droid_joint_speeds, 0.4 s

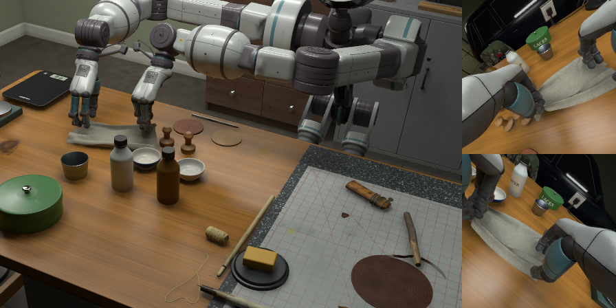R joints 32 91 7 100 93 -56 -2, 681 -603 951, 2 1 -100, 98 20 2, 42, tips 21 27 153, 30 89 155, 6 89 154. L joints 134 -18 -91 76 63 -95 100, 652 -420 968, 1 0 -100, -99 -12 -1, 0, tips 20 -47 154, 29 -63 155, 6 -62 154. Torso joints 317. Camera 1947 360 1840, -78 -31 -54, -40 91 6

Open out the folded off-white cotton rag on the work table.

[0.01, -0.04, -0.01, 0.00, -0.04, -0.01, 0.00, 0.65, 0.000, 0.000, 0.000, 0.000, 0.000, 0.000, 0.000, 0.000, 0.000, 0.00, 0.00, 0.00, 0.00, 0.00, 0.00, 0.00, 1.00, 0.000, 0.000, 0.000, 0.000, 0.000, 0.000, 0.000, 0.000, 0.000, 0.000]
